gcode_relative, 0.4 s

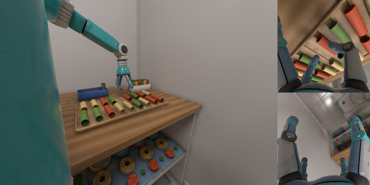R 451 -178 347, 0 0 -100, 0 100 0, 126, tips 0 -73 123, 72 0 123, 0 72 123, -72 0 123. L 426 555 76, -1 -14 -99, 99 -13 1, 33, tips 0 23 123, 96 0 108, 0 -23 123, -94 0 111. Base. Head 50 17. Camera 138 72 218, 61 74 -30, 77 -64 0

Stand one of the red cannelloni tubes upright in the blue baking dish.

T2 G91 G1 X0.5 Y-0.7 Z-39.8 A0.0 B0.1 C0.5 S25.1
T2 M100 (thumb) 0.0 -4.3 0.0
T2 M100 (middle) 0.0 4.1 0.0
